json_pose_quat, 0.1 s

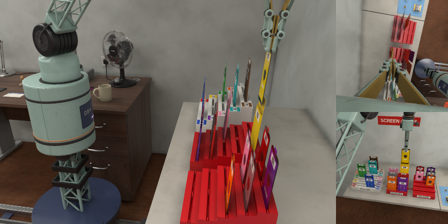R 872 -355 405, -4 0 -100, -100 -1 4, 0. Base. Camera 731 -1137 535, -16 90 -40, 99 17 0
{"arm": {"position": [0.872, -0.355, 0.405], "rotation": [0.014, 0.710, -0.704, -0.015], "gripper": 0.000}, "base": [0.000, 0.000, 0.000]}

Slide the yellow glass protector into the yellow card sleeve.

{"arm": {"position": [0.873, -0.354, 0.401]}}
